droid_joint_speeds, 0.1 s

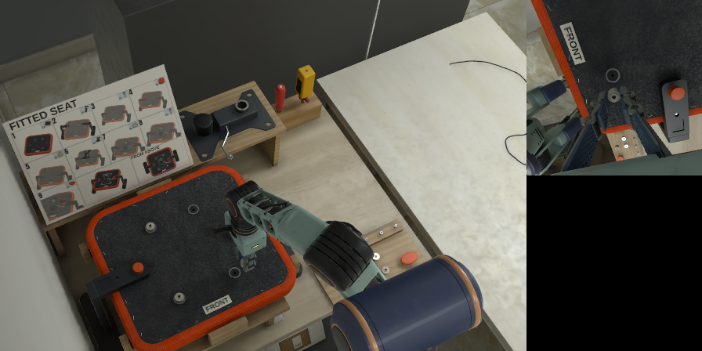R joints -62 24 -45 118 22 48 94, 406 164 290, -1 -1 -100, 100 0 -1, 21. Torso joints 409. Base. Camera -265 526 1865, 46 -27 -84, -47 -88 3

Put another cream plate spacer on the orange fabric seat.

[0.08, 0.16, 0.13, -0.01, 0.15, -0.13, -0.06, 0.91, 0.000, 0.000, 0.000, 0.00]
